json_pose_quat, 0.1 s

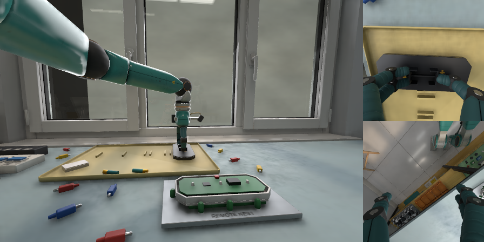R 347 -270 237, 0 0 -100, 0 100 0, 126, tips 0 -75 146, 12 74 147, -12 74 147. L 624 361 22, 1 1 -100, -79 -62 -1, 47, tips 0 32 132, 12 -32 134, -12 -32 134. Base. Head 34 6. Camera 164 52 184, 82 56 -10, 56 -83 0
{"right": {"position": [0.347, -0.270, 0.237], "rotation": [0.001, 0.000, 1.000, 0.000], "gripper": 0.126, "thumb": [0.000, -0.075, 0.146], "index": [0.012, 0.074, 0.147], "middle": [-0.012, 0.074, 0.147]}, "left": {"position": [0.624, 0.361, 0.022], "rotation": [0.005, -0.899, 0.438, -0.004], "gripper": 0.047, "thumb": [0.000, 0.032, 0.132], "index": [0.012, -0.032, 0.134], "middle": [-0.012, -0.032, 0.134]}, "base": [0.000, 0.000, 0.000], "head": [0.598, 0.099]}

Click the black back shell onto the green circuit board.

{"left": {"position": [0.624, 0.361, 0.032], "gripper": 0.032, "thumb": [0.000, 0.023, 0.130], "index": [0.012, -0.025, 0.132], "middle": [-0.012, -0.024, 0.131]}}
